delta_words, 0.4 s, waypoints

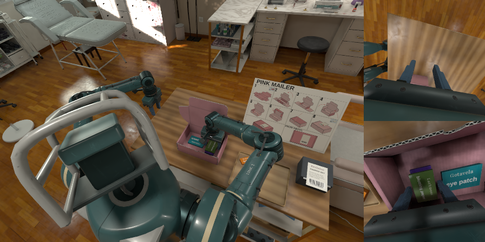R 75 867 581, 0 100 -1, -89 0 45, 65. L -218 717 731, 0 100 1, 45 -1 89, 45. Base. Camera 897, -8 74 66, 99 10 0

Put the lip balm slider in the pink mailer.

R right 12 up 70 near 21 cw 6 L right 0
